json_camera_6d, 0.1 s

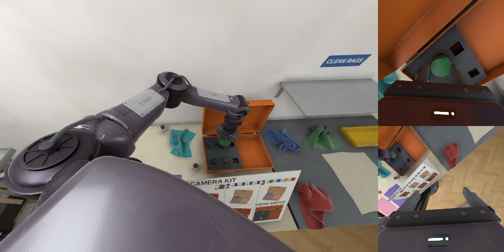R 463 94 175, 0 58 81, 85 43 -30, 110. L 203 89 743, 1 58 81, 76 53 -38, 51. Base. Head 32 54. Camera 735, 0 -58 -81
{"right": {"position": [0.463, 0.094, 0.175], "rotation": [0.523, -0.693, 0.496, 0.852, 0.426, -0.304], "gripper": 0.110}, "left": {"position": [0.203, 0.089, 0.743], "rotation": [0.654, -0.617, 0.438, 0.756, 0.529, -0.385], "gripper": 0.051}, "base": [0.000, 0.000, 0.000], "head": [0.550, 0.949]}

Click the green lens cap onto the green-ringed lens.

{"right": {"position": [0.464, 0.093, 0.176], "rotation": [0.523, -0.693, 0.497, 0.852, 0.425, -0.305], "gripper": 0.110}, "left": {"position": [0.201, 0.096, 0.752], "rotation": [0.656, -0.613, 0.441, 0.755, 0.528, -0.388], "gripper": 0.038}, "base": [0.000, 0.000, 0.000], "head": [0.548, 0.948]}
